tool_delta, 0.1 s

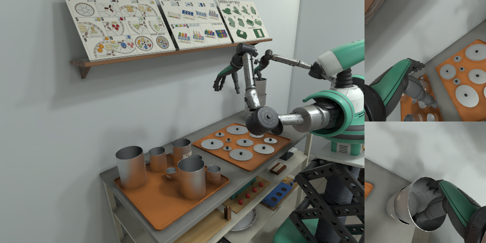R 536 365 1590, 11 99 -4, -49 9 87, 96, tips 23 -2 126, 23 116 120, 5 112 126, -13 100 117, -19 34 62. L 215 269 1059, 0 100 0, 64 0 -77, 96, tips 15 12 123, 21 -106 124, 4 -106 125, -13 -107 122, -28 -104 102. Base. Camera 664, -3 37 93, 100 7 0

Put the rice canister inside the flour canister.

R503502533500499500500t502469487i499509495m499516493r500500500l500500500 L500501500
